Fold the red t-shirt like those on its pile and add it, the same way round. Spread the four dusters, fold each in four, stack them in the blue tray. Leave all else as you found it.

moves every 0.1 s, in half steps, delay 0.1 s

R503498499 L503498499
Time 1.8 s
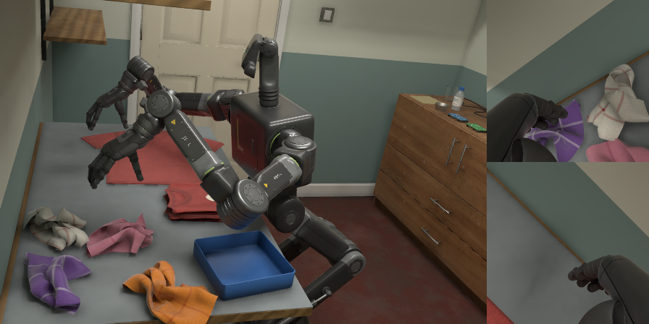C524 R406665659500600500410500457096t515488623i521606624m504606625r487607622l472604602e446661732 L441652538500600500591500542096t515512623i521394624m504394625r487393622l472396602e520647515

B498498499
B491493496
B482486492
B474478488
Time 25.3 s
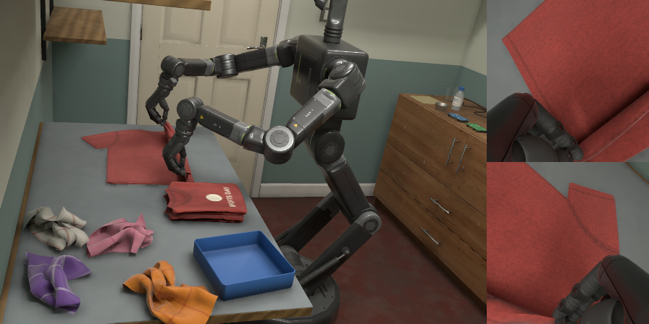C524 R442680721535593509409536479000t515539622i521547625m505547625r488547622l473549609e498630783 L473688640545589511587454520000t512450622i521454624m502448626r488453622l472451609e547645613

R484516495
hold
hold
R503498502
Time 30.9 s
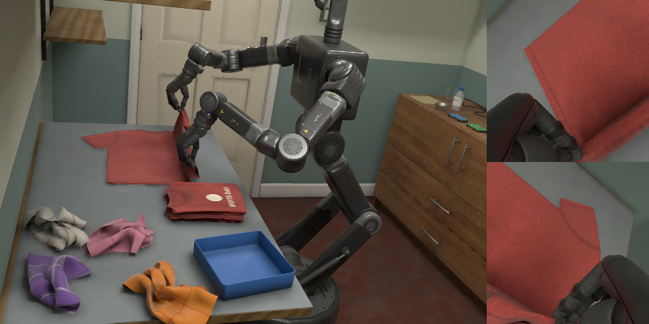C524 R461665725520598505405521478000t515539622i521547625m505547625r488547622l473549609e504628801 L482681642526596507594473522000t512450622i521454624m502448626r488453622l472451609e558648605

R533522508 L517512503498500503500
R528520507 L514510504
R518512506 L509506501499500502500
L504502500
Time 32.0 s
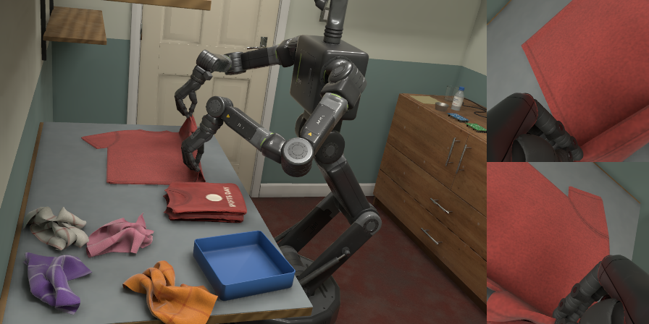C524 R467669727520598505405521478000t515539622i521547625m505547625r488547622l473549609e507630804 L485684643524597506594475522000t512450622i521454624m502448626r488453622l472451609e561649604

R492500498 L498498499501500498500
R481504496501500498500 L492500498502500497500
R474506494 L488500497501500494500
R472506493501500498500 L486500496501500494500
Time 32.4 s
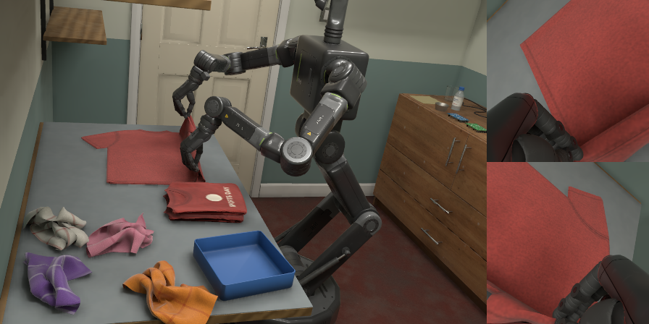C524 R464670726521598505405522478000t515539622i521547625m505547625r488547622l473549609e506631802 L483684642526596506594473522000t512450622i521454624m502448626r488453622l472451609e560649605

R470508492502500497500 L485502498501500494500
R468510491500500496500 L484504495502500492500
R466512491500500496500 L482504494502500492500
R464514490500500496500 L482504494502500492500
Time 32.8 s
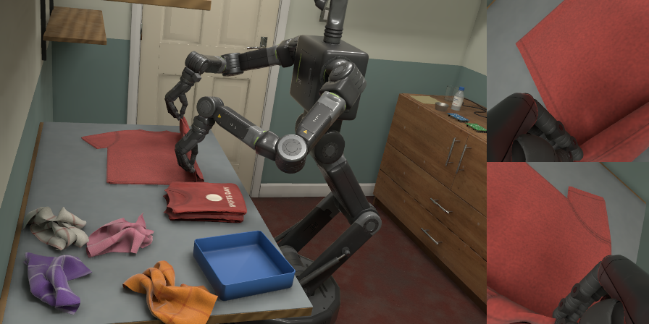C524 R457673725525597506406525478000t515539622i521547625m505547625r488547622l473549609e504631797 L480685641532594508592467522000t512450622i521454624m502448626r488453622l472451609e556648607

R464516490500500496500 L483504497502500492500
R464518490501500494500 L484504495501500491500
R463520492503500495500 L483506497501500491500
R463522492503500495500 L484508495503500490500
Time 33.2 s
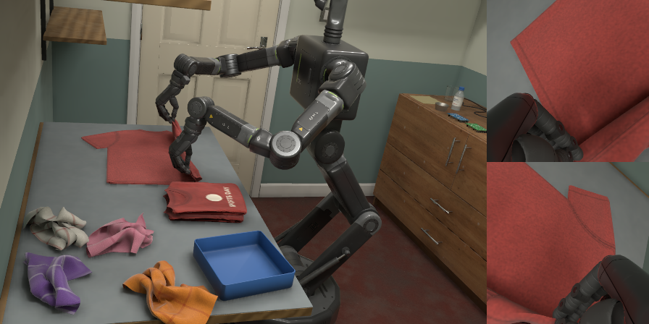C524 R449677723529595507407530478000t515539622i521547625m505547625r488547622l473549609e501631791 L476687641538592509590461521000t512450622i521454624m502448626r488453622l472451609e551646610

R464524490501500494500 L484508495503500490500
R466524491501500494500 L484508495502500492500
R467524492501500494500 L483506497502500492500
R472526493501500494500 L483508497502500492500
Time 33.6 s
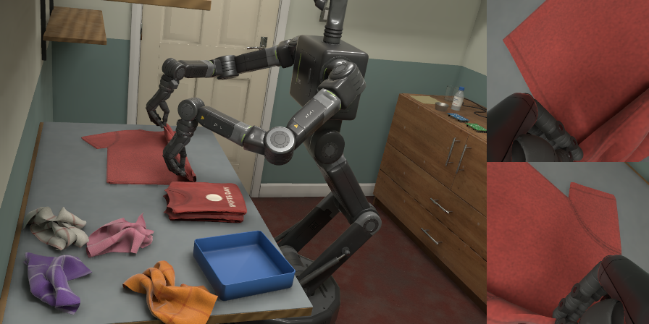C524 R442682721534594508409535478000t515539622i521547625m505547625r488547622l473549609e499631783 L473688640544589511587455520000t512450622i521454624m502448626r488453622l472451609e547645613

R476526493 L484508495501500491500
R478526494502500497500 L486510496501500494500
R479526497502500497500 L489510496500500496500
R481524496 L488510497500500496500
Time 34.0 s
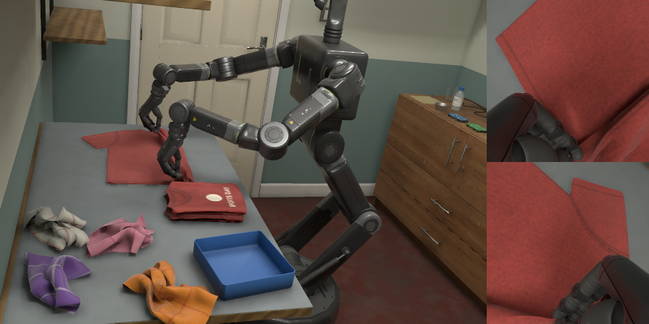C524 R437688720538592509410539479000t515539622i521547625m505547625r488547622l473549609e498631775 L469691639549587512584450520000t512450622i521454624m502448626r488453622l472451609e542643617

R486522496501500498500 L488508497500500496500
R488518497501502498500 L489506498502500497500
R495510497 L494502499
R500502500500500500500
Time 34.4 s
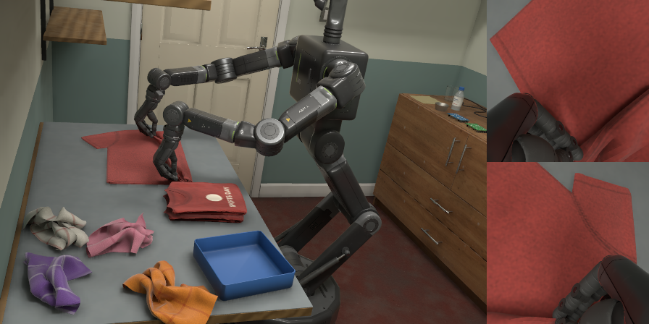C524 R434692719539592509411540479000t515539622i521547625m505547625r488547622l473549609e497632771 L467693639551585512583447519000t512450622i521454624m502448626r488453622l472451609e540642619

hold
hold
hold
R500496500t504529485i497482490m500491494r500502500l499501500 L501498498t507473484i498515492m503511494r500498500l500498500
R498496499t502513495i499501499m499504498r499511501l498508501 L498496499t505493495i499501498m502500497r499489501l499493501
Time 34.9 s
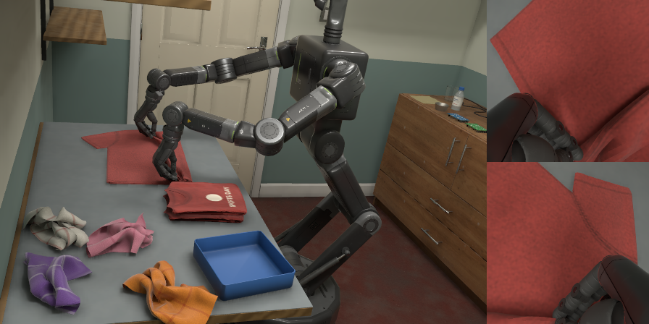C524 R434692719539592509411540479000t515539622i521547625m505547625r488547622l473549609e497632770 L467693639551585512583448519000t512450622i521454624m502448626r488453622l472451609e540641619

R498494499t500492501i500515501m498517500r500515500l499519500 L497494498t503518502i501484501m501488499r499478502l499483501
R498494499t499484502i500519501m498518500r500517500l500522500 L496494500t502527503i501478501m500488499r500484500l499481500
R498494499499500502500t500480503i499519500m499518500r501510499l501514499 L498494499497498501500t504529504i501480502m500489500r501492499l501485499
R498494499t500488502i499511500m500509500r500509499l501506499 L497494501t502516502i499488501m500492500r501495498l501492499
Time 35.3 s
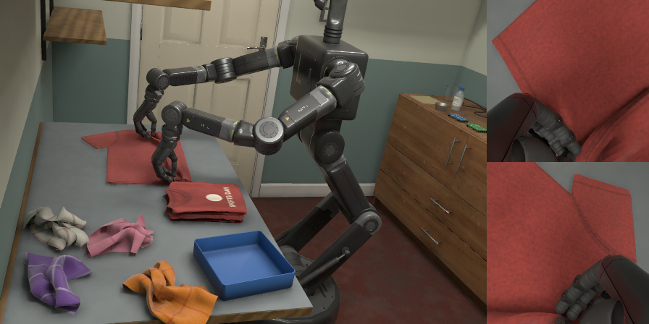C524 R433692719539592509411540479011t515535623i521560626m504561625r487561622l471566610e497631770 L466692638551585512583448519005t513461623i522443624m504438625r487436623l471437610e539641620

R497494501t500497501i500503500m500503500 L498494499t501504500i499496500m500496500
R497492498501500503500 L497492498499500502500r500496500
R492480493497500512500e497492510 L491482495497500512500t500499500l500499500
R487468487495500520500 L487470490495500525500
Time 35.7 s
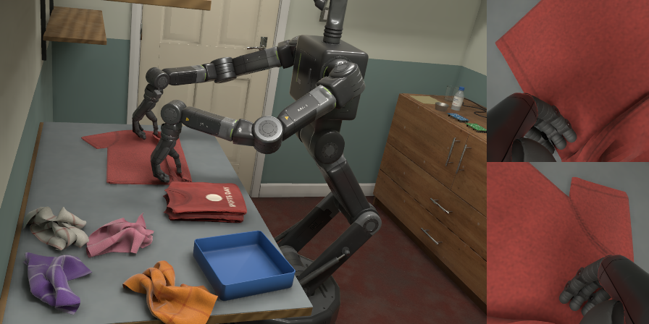C524 R432691719538592509411539479031t515524625i521570626m504570625r487570621l472572609e497631769 L465691638550586512583448521030t515476624i521431625m504431625r488431621l472429609e538640620

R482462487494500526500 L487464487493500531500
R481464484494500526500 L488464488493500531500
R481472484493500524500 L488470488493500531500
R482478480495500520500 L489478487492500530500
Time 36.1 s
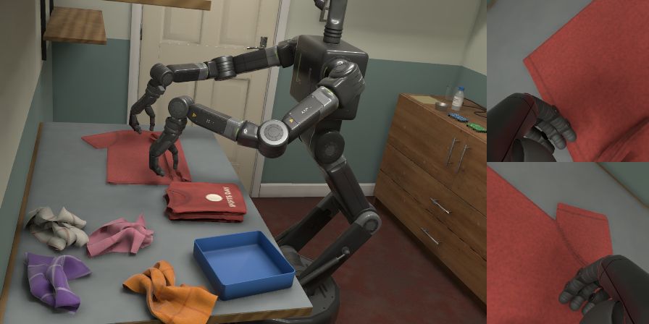C524 R427684715521598505405521477030t515524625i521569626m504569625r487570621l472572609e497630774 L461685635530595507592469522030t515476624i521431625m504431625r488430622l472428609e544642613

R482484480495500520500 L492484486493500528500
R481484477495500520500 L492484486493500528500e529506475
R482484480496500519500 L492484486493500528500
R483484481494500518500 L493484489494500526500
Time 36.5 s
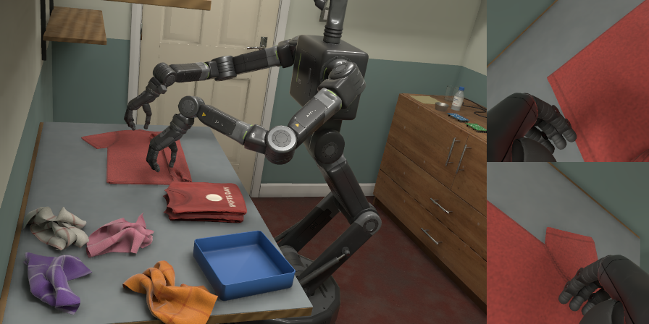C524 R422681711507600502403507477030t515524625i521569626m504569625r487570621l472572609e497630774 L458682632511599502597489524030t515476624i521431625m504431625r488430622l472428609e550644608

R489488487496500511500 L497490494496500519500
hold
L500496500
hold
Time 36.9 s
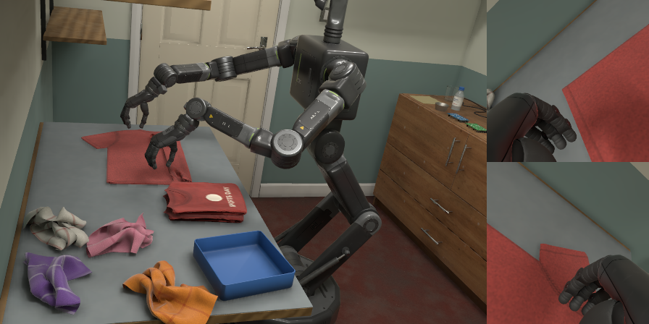C524 R420679708500600500403500477030t515524625i521569626m504569625r487570621l472572609e497630773 L457680631500600500597500524030t515476624i521431625m504431625r488430622l472428609e553645607

L502498501
B503499500
B512498499
B524496499
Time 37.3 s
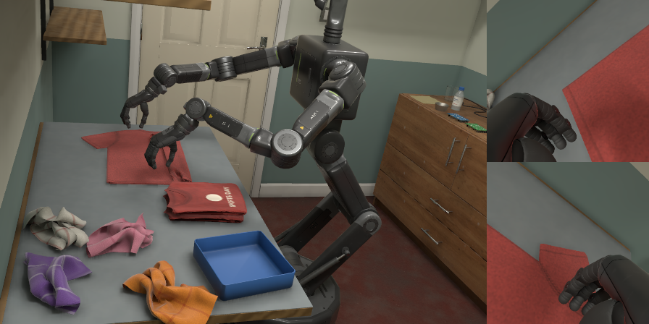C524 R420679709500600500403500477030t515524625i521569626m504569625r487570621l472572609e497630773 L456680631500600500597500524030t515476624i521431625m504431625r488430622l472428609e552645607

R495504501500500500500 B536494499
B545492498
R492506502 B548491498
B548491498
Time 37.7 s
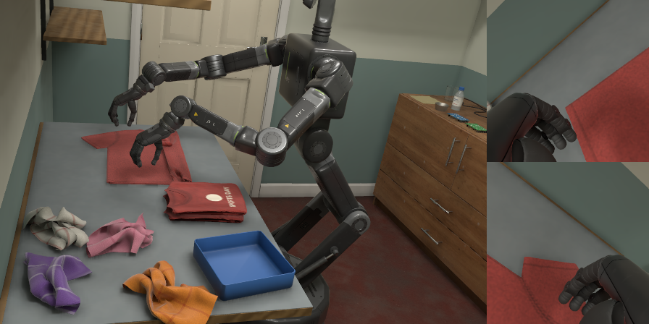C524 R402680708500600500403500478030t515524625i521569626m504569625r487570621l472572609e477631772 L438680630500600500597500523030t515476624i521431625m504431625r488430622l472428609e532645606

B545492498
B537493498
B525495499
B513498500
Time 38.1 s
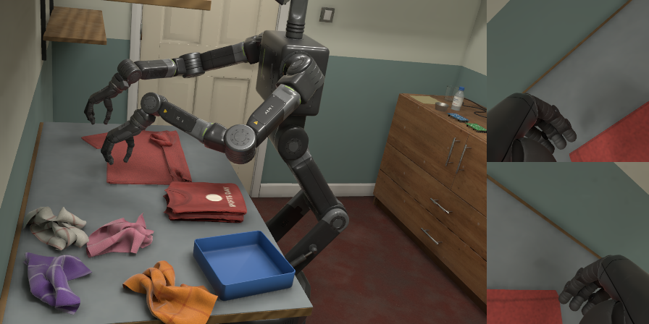C524 R383680708500600500402500478030t515524625i521569626m504569625r487570621l472572609e461631773 L419681630501600500597499523030t515476624i521431625m504431625r488430622l472428609e515645605

hold
hold
hold
hold
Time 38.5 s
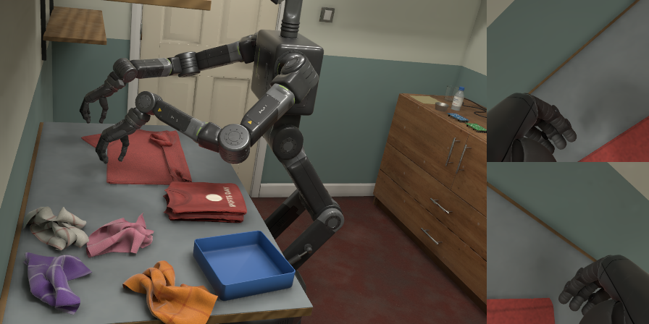C524 R383679708500600500402500478030t515524625i521569626m504569625r487570621l472572609e460631773 L418680630500600500597500523030t515476624i521431625m504431625r488430622l472428609e514645605

hold
hold
hold
hold
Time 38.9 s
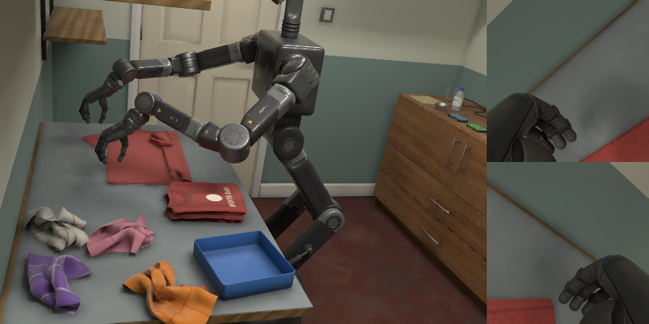C524 R381680708500600500402500478030t515524625i521569626m504569625r487570621l472572609e460631772 L417680630500600500597500523030t515476624i521431625m504431625r488430622l472428609e514645605

hold
hold
R503498502
R520498505 L500500500
